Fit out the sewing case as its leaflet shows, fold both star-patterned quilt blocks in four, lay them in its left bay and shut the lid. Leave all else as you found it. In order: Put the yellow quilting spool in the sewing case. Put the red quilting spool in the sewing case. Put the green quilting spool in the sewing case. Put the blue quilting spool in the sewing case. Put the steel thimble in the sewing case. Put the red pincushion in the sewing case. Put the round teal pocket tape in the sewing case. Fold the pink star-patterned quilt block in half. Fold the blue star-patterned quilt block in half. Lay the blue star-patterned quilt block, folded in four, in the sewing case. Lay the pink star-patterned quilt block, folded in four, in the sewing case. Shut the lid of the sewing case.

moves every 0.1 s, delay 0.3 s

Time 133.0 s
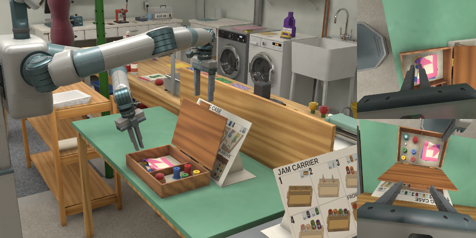C520 R528644720499600500450500586096e484570647 L454702718521597513581475554014e415617785

L469480558494489508500e455483556
L469481558494489508500
L470481557494489507500
L475484549495490506500
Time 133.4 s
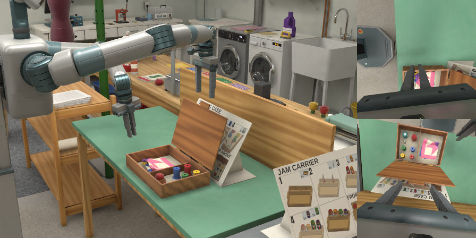C520 R530642723500600500450500586096e483568651 L444695739511599508575487565014e403611806

L480487538496492505500
L487493522
L494497510
hold
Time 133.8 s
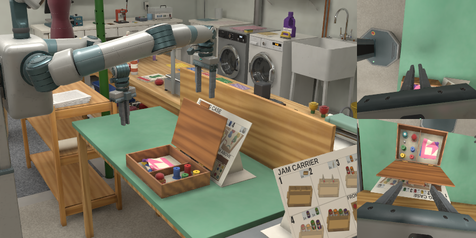C520 R529642723500600500450500586096e483568651 L434688758503600501566498575014e385606823

hold
hold
R498507500
R498515500
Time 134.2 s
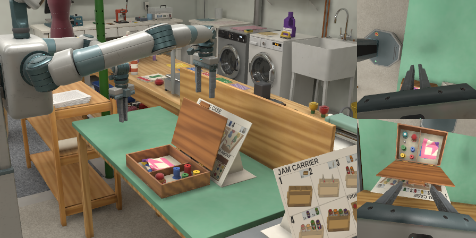C520 R530642723500600500450500586096e483568651 L432687762500600500564500577014e380605827

R498523499
R499526499
R498526499
R498523499
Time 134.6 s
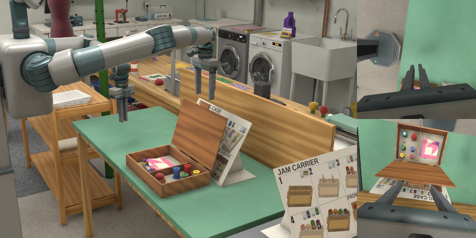C520 R529645723500600500450500586096e483569651 L432687762500600500564500577014e380605827

R498515499
hold
hold
hold
